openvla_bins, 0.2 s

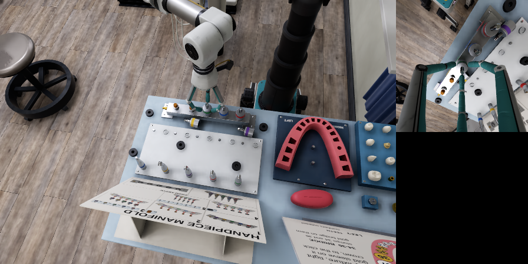R 31 -89 943, 7 45 89, -11 89 -45, 36, tips 0 -24 200, 21 12 199, -21 12 200. Base. Camera 868, -8 -45 -89

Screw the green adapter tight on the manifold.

127 128 128 121 89 51 47 128 130 128 126 126 128 131 127 128 128 128 128
